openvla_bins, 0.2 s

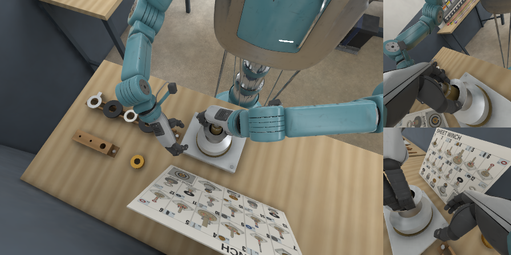R -30 29 635, 47 10 88, 11 98 -17, 55, tips 15 12 125, 22 82 126, 5 82 126. L 77 -3 597, 3 36 93, 83 51 -22, 54, tips 19 -11 124, 21 -80 126, 4 -79 125. Base. Camera 725, -4 -36 -93

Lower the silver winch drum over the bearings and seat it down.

128 128 128 128 128 128 147 128 128 128 128 128 128 128 128 128 129 129 132 128 132 135 140 127 127 128 128 128 128 128 128 128 128 128 128
